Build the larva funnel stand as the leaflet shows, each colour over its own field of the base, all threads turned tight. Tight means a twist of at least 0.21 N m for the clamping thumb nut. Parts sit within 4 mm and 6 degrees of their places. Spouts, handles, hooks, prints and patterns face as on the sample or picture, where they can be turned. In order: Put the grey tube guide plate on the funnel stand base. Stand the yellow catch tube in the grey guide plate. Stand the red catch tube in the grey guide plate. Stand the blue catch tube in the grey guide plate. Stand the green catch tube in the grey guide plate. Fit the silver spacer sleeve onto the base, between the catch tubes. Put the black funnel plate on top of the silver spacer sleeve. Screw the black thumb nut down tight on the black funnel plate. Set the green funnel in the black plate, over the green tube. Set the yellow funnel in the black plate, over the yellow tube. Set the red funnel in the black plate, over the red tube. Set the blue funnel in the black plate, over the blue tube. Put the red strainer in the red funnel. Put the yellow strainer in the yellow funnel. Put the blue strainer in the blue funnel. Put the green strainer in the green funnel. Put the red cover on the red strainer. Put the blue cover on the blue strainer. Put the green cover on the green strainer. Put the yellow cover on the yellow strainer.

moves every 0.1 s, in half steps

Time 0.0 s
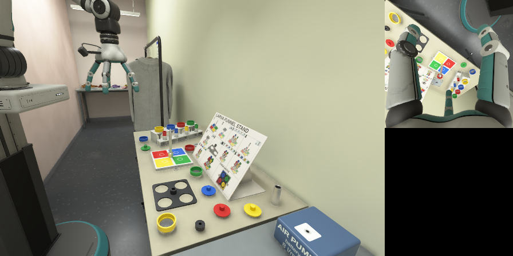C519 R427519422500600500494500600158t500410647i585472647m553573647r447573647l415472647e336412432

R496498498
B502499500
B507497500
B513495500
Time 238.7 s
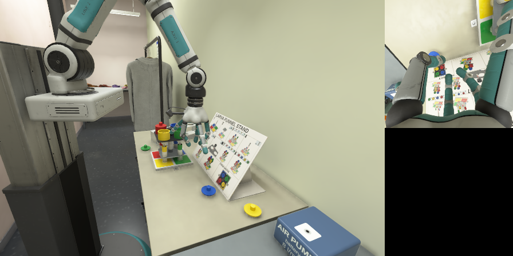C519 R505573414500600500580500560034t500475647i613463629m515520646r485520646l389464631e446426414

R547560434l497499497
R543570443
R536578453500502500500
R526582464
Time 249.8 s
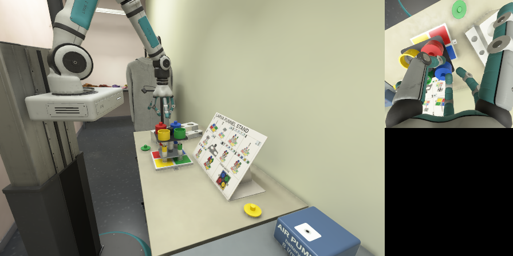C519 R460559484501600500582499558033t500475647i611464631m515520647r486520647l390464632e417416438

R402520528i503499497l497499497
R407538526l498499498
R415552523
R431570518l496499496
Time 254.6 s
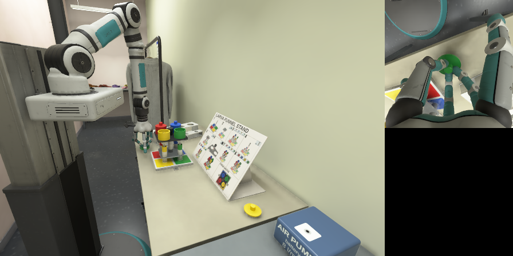C519 R431609493500600500582500558013t500485646i599468640m509511647r491512647l398467639e425445479

R502440496
R504422497
R506408492i497501501
R512402490
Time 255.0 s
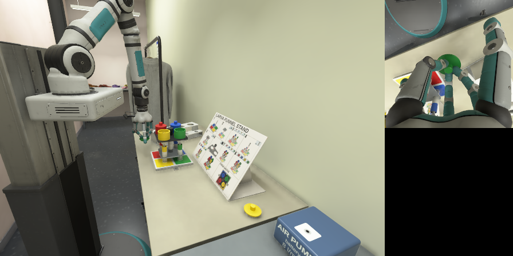C519 R432593492500600500582499558013t500485646i594470643m509511647r491512647l398467638e420432468

R517402488
R523402485
R530406479
R539412474
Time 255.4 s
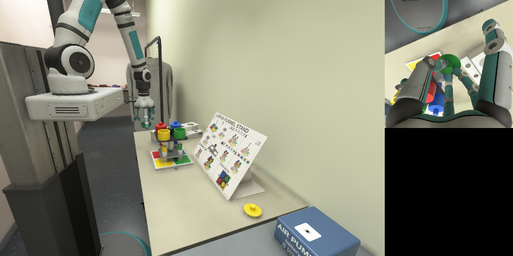C519 R437571489500600501582499558013t500485646i593470643m509511647r491512647l398467638e413418448

R551424467
R561436461
R573452455
R580466450
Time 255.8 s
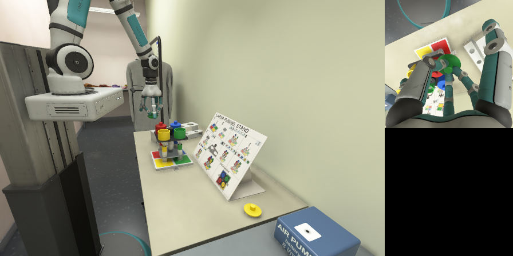C519 R450557481500600501582500558013t500485646i593470643m509511647r491512647l398467638e410413434

R583482447
R585494448498498499500
R586504446
R583510447498500499500
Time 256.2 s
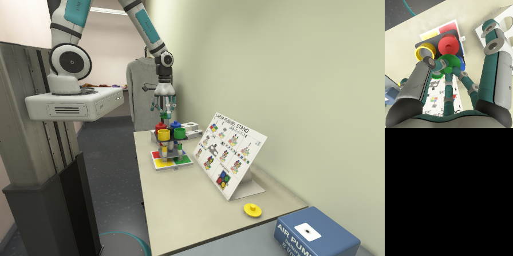C519 R469555469499600501581500559013t500485646i593470643m509511647r491512647l398467638e417414431

R577520451
R567526459
R546528469
R527526480
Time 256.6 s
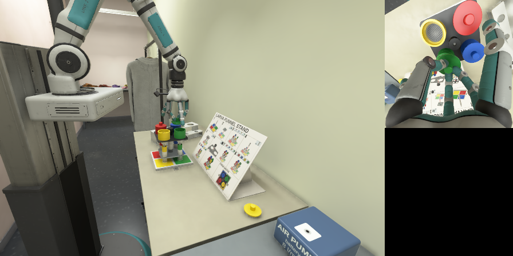C519 R484560461499600500581501558013t500485646i593470643m509511647r491512647l398467638e427418432

R512518490
R503510495
R499504497
hold
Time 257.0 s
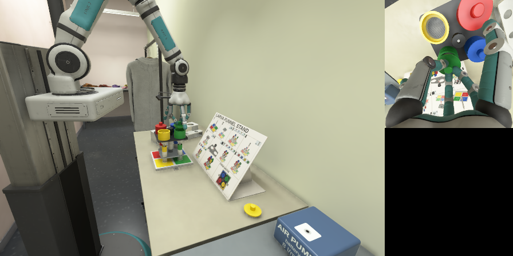C519 R485563460500600500581500558013t500485646i593470643m509511647r491512647l398467638e430419433

hold
R499500497501500498500
R499504497503500495500
R497508496502500492500
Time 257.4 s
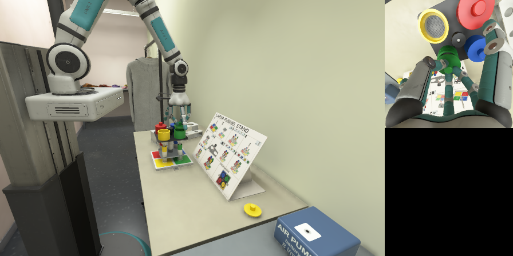C519 R486564460502600501581498558013t500485646i593470643m509511647r491512647l398467638e430419433

R495510496502500492500
R497510496503500490500
R499508497503500490500
R497506496
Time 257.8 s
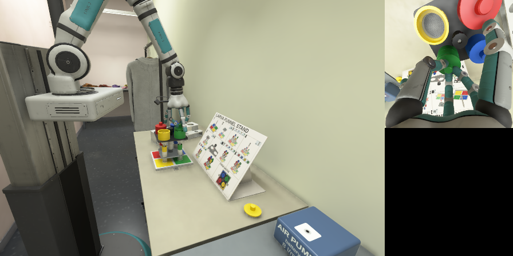C519 R486567459509600502581492558013t500485646i593470643m509511647r491512647l398467638e430419433

R497506496
R498508499
R498508499
R499506497
